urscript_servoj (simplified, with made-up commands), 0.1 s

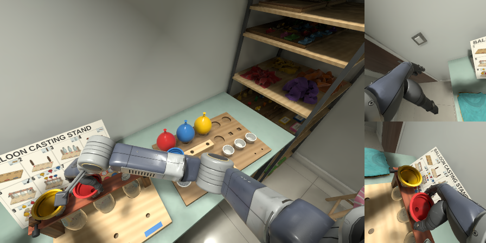R joints -23 58 -58 73 39 -69 16, 385 271 1025, -1 2 -100, 43 90 1, 81, tips 16 -1 124, 23 95 126, 6 94 125, -10 42 56, -22 42 51. L joints 50 95 64 84 -54 -107 -68, 162 684 1244, 0 -1 -100, -60 -80 0, 96, tips 15 12 123, 21 -106 124, 4 -106 125, -13 -107 122, -28 -104 102. Torso joints 683. Base. Camera 114 -7 1547, 71 -10 -70, -13 -99 0
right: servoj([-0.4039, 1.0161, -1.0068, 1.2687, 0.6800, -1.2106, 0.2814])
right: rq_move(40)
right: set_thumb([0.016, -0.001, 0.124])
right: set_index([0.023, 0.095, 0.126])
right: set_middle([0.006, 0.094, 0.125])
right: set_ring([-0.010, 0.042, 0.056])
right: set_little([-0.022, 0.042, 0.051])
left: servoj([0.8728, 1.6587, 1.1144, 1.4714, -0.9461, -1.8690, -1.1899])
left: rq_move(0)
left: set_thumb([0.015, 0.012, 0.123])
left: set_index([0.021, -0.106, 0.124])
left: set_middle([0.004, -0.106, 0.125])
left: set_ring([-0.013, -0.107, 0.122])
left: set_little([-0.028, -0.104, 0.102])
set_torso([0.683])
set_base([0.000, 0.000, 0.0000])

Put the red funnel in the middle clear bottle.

right: rq_move(28)
right: set_thumb([0.015, -0.004, 0.124])
right: set_index([0.024, 0.097, 0.126])
right: set_middle([0.006, 0.098, 0.125])
right: set_little([-0.021, 0.042, 0.051])
set_base([0.000, 0.000, -0.0004])
